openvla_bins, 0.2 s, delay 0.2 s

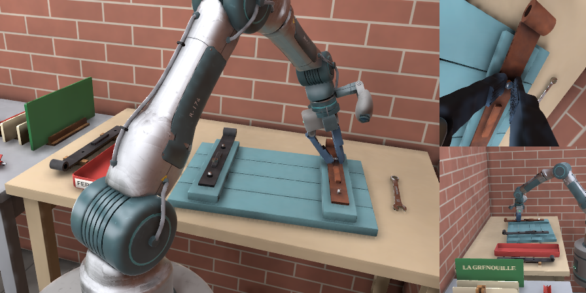R 309 30 1097, 32 87 37, 94 -27 -18, 12. Base. Camera 518, 4 -91 -41

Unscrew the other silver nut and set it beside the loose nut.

128 128 129 129 81 109 31 128 128 128
